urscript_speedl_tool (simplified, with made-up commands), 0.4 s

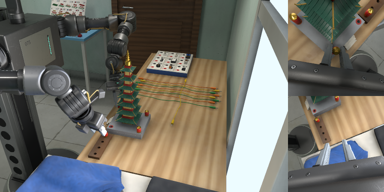R -157 567 717, 22 87 45, 90 0 -44, 33. L -117 688 1080, 13 86 -49, -97 0 -26, 20. Base. Camera 762, 0 51 86, 100 -1 0

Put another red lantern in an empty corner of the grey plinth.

right: speedl(in_tool([0.000, 0.000, 0.000, 0.00, 0.00, 0.00]), a=5)
right: rq_move(179)
left: speedl(in_tool([-0.007, -0.013, -0.001, -0.01, 0.00, 0.00]), a=5)
left: rq_move(255)
set_base([0.000, 0.000, 0.000])
